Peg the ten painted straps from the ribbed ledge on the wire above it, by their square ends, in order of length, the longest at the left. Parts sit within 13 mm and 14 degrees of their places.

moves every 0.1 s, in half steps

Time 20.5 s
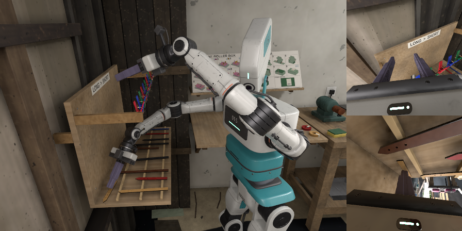C524 R418672449463568436586500449000e494618547 L450546454416537539542500591064e555563388

R486488529492504506500
R483492533490506508500
R485500533488508505500
R488508530490506506500
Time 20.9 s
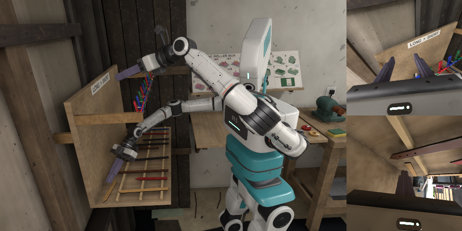C524 R415670456457561434584500445000e495619556 L450546454416537539542500591064e555563388

R490514524492506506500
R493514513
R498514506498500501500
R506510500
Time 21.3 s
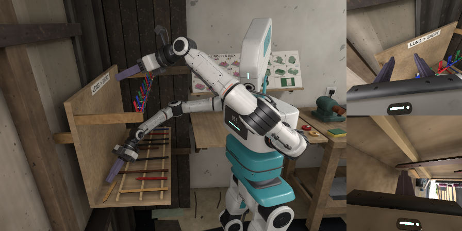C524 R413673460453557433582500443000e496622559 L450546454416537539542500591064e555563388

R514502493e499490504
R528500478501496498500e492452492
R529502485e489416485
R515504504500502500500e496414484
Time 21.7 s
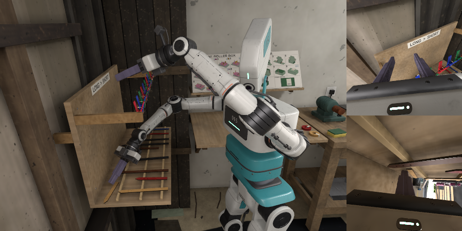C524 R418673457454557431583500445000e495612558 L450546454416537539542500591064e555563388

R507504512502504499500e499442487
R506500508e501474496
R504492501505496497500e501494502
R501484496509490496500e499512502
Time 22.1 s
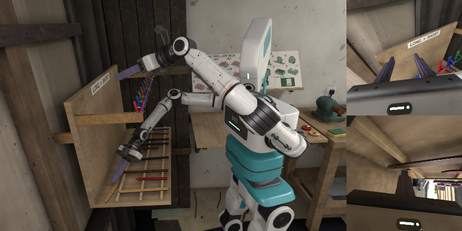C524 R419673459454558433583500444000e495604557 L450546454416537539542500591064e555563388

R499480489512484493500
R503484482515482491500
R507488473512482493500
R507494473507488496500
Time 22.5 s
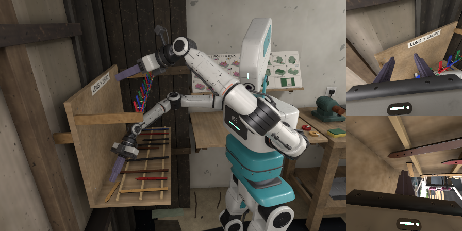C524 R420669455466567434589500455000e494608552 L450546454416537539542500591064e555563388

R503498480
R501500488
R501500496500500500500
hold
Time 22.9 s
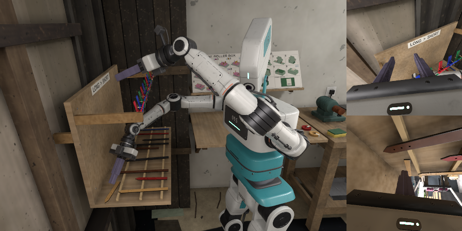C524 R420669452468568434590500457000e494608549 L450546454416537539542500591064e555563388

hold
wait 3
L502500501
hold
hold
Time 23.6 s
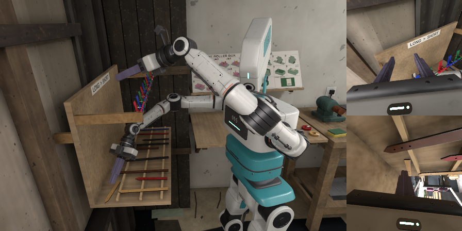C524 R420669452468568434590500457000e494608549 L451546454416537539542500591064e555563388

hold
R503500497500496500524
R504500493498490501500
R507500489493484502500
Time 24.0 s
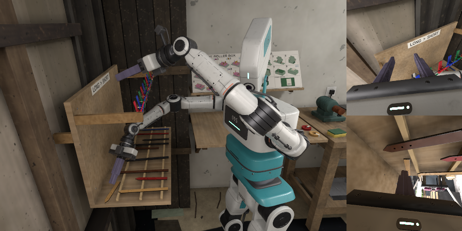C524 R421669451471567431592500461000e493609549 L451546454416537539542500591064e555563388

R509500490491482504500
R508500492493484502500 L500500500
R506500493496490501500
R502504494498494501500
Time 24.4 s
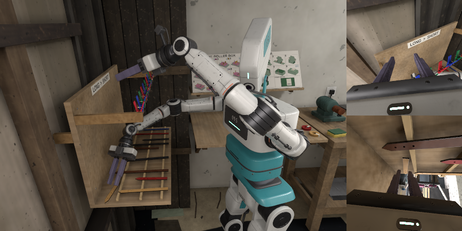C524 R422669449477563426596500471024e494615548 L451546454416537539542500591064e555563388

R499512496
R498518493
R500522492
R499518496
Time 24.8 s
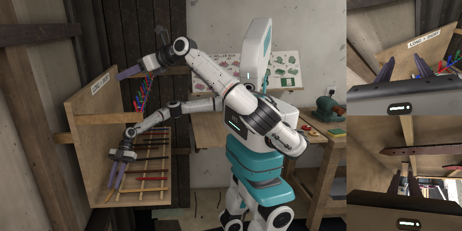C524 R422673448478563426596500472024e494617546 L451546454416537539542500591064e555563388

R499512498
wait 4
R500504500500500500476
hold
hold
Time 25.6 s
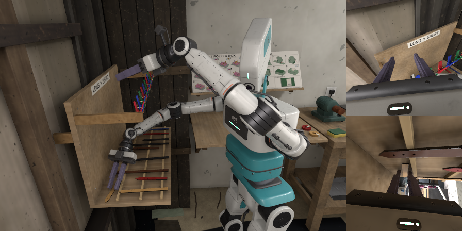C524 R422673448478562425596500472024e494618546 L451546454416537539542500591064e555563388

hold
hold
hold
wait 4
R500504500502502499500
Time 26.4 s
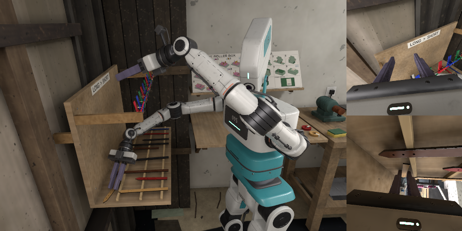C524 R422673448478562425596500472017e494618546 L451546454416537539542500591064e555563388

R496504499507508498500
R494504498511512497500
R494504500512512495500
R496504501509510496500
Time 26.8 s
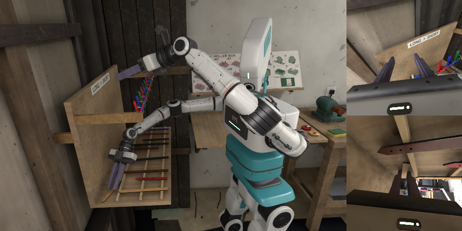C524 R421673448474568431594500465017e493614543 L451546454416537539542500591064e555563388

R498500501
R499494502
R499486502
R501476498
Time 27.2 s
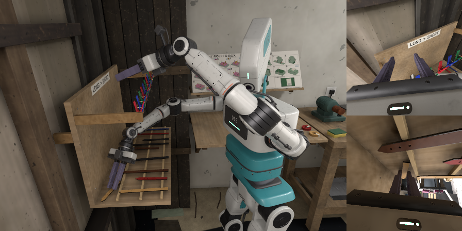C524 R421672448473569433593500463017e493612543 L450546454416537539542500591064e555563388

R501470498
R502466501502500501500
R516468502505494505500
R536470503509484515500
